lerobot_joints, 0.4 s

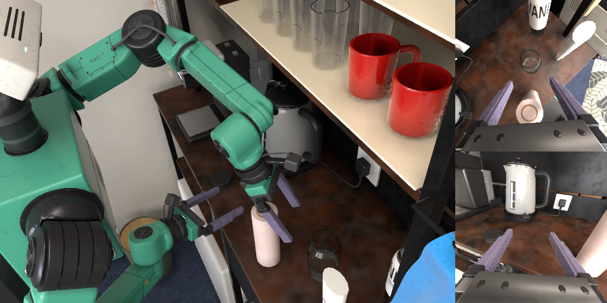R joints -32 7 -39 104 -111 -23 -78, 372 54 75, 93 30 -21, 31 -95 0, 80. L joints 110 5 -114 83 -82 52 39, 448 -132 170, 32 -27 -91, -63 -77 0, 80. Torso joints 821. Camera 196 -606 864, 21 70 -68, 91 -39 -12
{"right_j1.pos": -32.3, "right_j2.pos": 7.0, "right_j3.pos": -39.1, "right_j4.pos": 103.7, "right_j5.pos": -111.2, "right_j6.pos": -23.0, "right_j7.pos": -78.5, "right_grip.pos": 100, "left_j1.pos": 110.3, "left_j2.pos": 4.8, "left_j3.pos": -113.6, "left_j4.pos": 83.3, "left_j5.pos": -82.3, "left_j6.pos": 51.6, "left_j7.pos": 38.8, "left_grip.pos": 100, "t1.pos": 821.3}

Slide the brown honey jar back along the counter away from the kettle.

{"done": true}
